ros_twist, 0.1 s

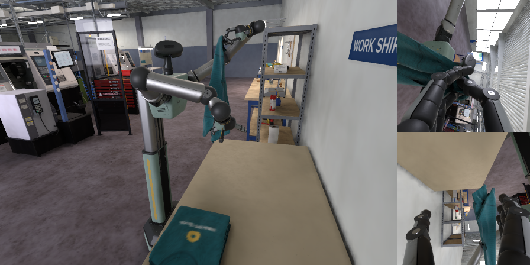R 523 -360 458, 0 79 -62, -100 0 -1, 126, tips 0 -75 145, 23 74 147, 0 74 147, -23 74 147. L 411 65 883, -84 -49 -26, -22 -13 97, 0, tips 0 -5 139, 23 8 140, 0 -19 150, -23 3 143. Base. Camera 686 -1312 822, -29 88 -36, 95 30 -3

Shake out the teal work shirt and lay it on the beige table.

right_twist: {linear: {x: 0.000, y: 0.000, z: 0.000}, angular: {x: 0.00, y: 0.00, z: 0.00}}
right_gripper: {position: 0.126}
right_thumb: {thumb_x: 0.000, thumb_y: 0.000, thumb_z: 0.000}
right_index: {index_x: 0.000, index_y: 0.000, index_z: 0.000}
right_middle: {middle_x: 0.000, middle_y: 0.000, middle_z: 0.000}
right_ring: {ring_x: 0.000, ring_y: 0.000, ring_z: 0.000}
left_twist: {linear: {x: 0.000, y: 0.000, z: 0.000}, angular: {x: 0.00, y: 0.00, z: 0.00}}
left_gripper: {position: 0.000}
left_thumb: {thumb_x: 0.000, thumb_y: 0.000, thumb_z: 0.000}
left_index: {index_x: 0.000, index_y: 0.000, index_z: 0.000}
left_middle: {middle_x: 0.000, middle_y: 0.000, middle_z: 0.000}
left_ring: {ring_x: 0.000, ring_y: 0.000, ring_z: 0.000}
cmd_vel: {linear: {x: 0.000, y: 0.000}, angular: {z: 0.00}}
